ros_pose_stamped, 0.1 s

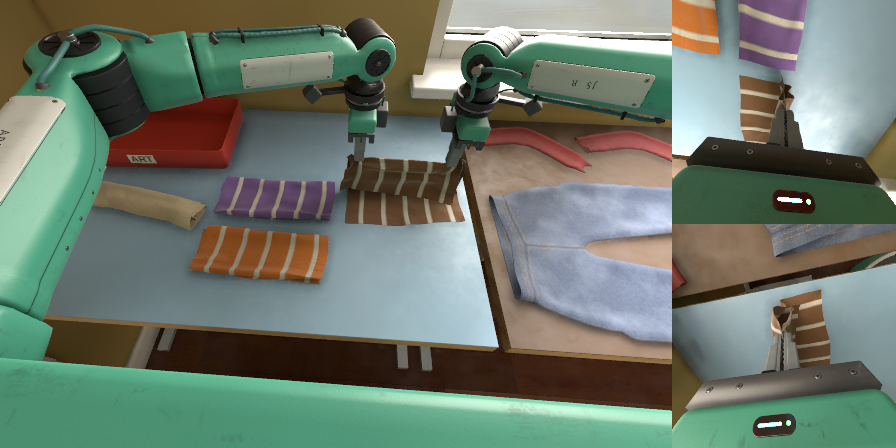R 644 -198 107, 0 0 -100, -100 1 0, 2. L 641 -7 113, 0 0 -100, 100 0 0, 2. Base. Head 4 54. Camera 129 4 572, 58 4 -81, 7 -100 0
right_pose: {position: {x: 0.6443, y: -0.1982, z: 0.1065}, orientation: {x: -0.705, y: 0.709, z: 0.000, w: 0.002}}
right_gripper: {position: 0.0021}
left_pose: {position: {x: 0.6411, y: -0.0073, z: 0.1131}, orientation: {x: -0.708, y: -0.706, z: 0.001, w: 0.001}}
left_gripper: {position: 0.0021}
base: {forward: 0.0000, left: 0.0000, turn_left: 0.000}
head: {pan: 0.071, tilt: 0.942}

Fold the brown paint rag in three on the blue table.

right_pose: {position: {x: 0.6492, y: -0.1986, z: 0.1114}, orientation: {x: -0.705, y: 0.709, z: 0.000, w: 0.001}}
right_gripper: {position: 0.0030}
left_pose: {position: {x: 0.6460, y: -0.0068, z: 0.1131}, orientation: {x: -0.708, y: -0.706, z: 0.000, w: 0.002}}
left_gripper: {position: 0.0030}
